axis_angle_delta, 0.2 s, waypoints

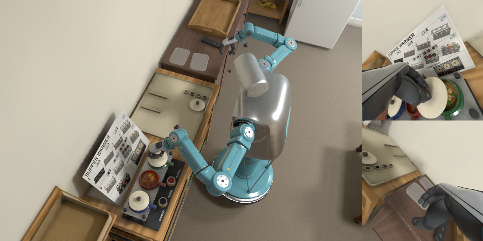R 355 -438 178, 0 0 -100, 99 16 0, 37, tips 15 21 124, 24 73 125, 7 73 125. L 495 438 187, 0 -1 -100, -91 -42 0, 12, tips 15 -32 124, 21 -58 125, 4 -60 125. Base. Camera 172 1103 1579, 17 -54 -82, -94 -33 3

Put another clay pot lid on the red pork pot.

right position: 0.0 0.0 0.0; rotation: 0.00 -0.02 1.00 0.3; gripper: 3.7; thumb: 0.0 0.0 0.0; index: 0.0 0.0 0.0; middle: 0.0 0.0 0.0
left position: 0.7 6.5 0.0; rotation: 0.98 -0.14 0.11 0.7; gripper: 0.1; thumb: 0.2 -1.6 -0.5; index: -0.1 1.0 -0.4; middle: 0.1 0.5 -0.2
base: 0.0 0.0 0.0
